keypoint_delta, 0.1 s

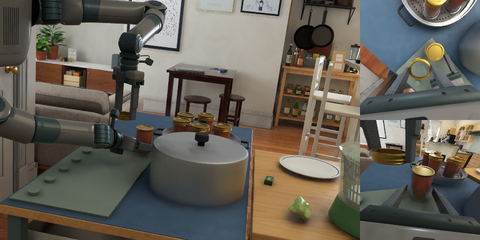R -93 493 1461, 48 34 81, 86 0 -51, 86. L -162 386 1488, 0 100 0, 70 0 -71, 73. Base. Camera 535, 3 25 97, 99 -10 0

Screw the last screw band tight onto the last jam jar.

R510500517501501500501501499 L548482491509501525490499478 B500500500
